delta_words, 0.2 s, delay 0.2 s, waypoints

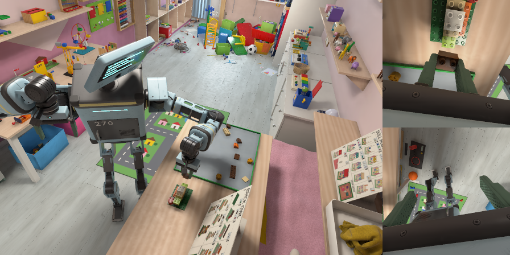R -467 656 674, 0 100 0, -98 0 -19, 110. L 51 958 745, 0 100 1, -91 -1 42, 31. Base. Camera 1081, 5 65 76, 100 -8 0

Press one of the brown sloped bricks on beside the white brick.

R up 1 tipaway 0 L left 14 down 16 near 24 ccw 5 close 29 B500500500
